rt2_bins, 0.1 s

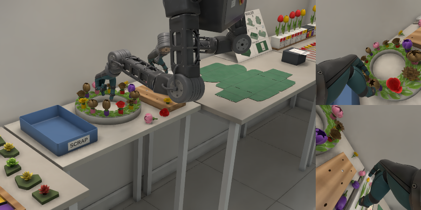R 314 -213 146, -15 -48 -87, 95 -30 1, 47, tips 15 4 125, 15 89 125, 6 44 75, -10 41 66. L 382 164 131, 0 0 -100, -94 34 0, 25, tips 16 -18 124, 16 -72 125, 6 -44 73, -10 -41 65. Base. Camera -508 1560 866, 38 -82 -43, -90 -44 4

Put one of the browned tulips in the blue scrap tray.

0 128 128 128 128 128 128 129 128 128 128 128 128 128 128 128 128 128 128 128 128 128 128 128 128 127 165 128 129 128 128 126 128 128 128 128 128 128 128 128 128 128
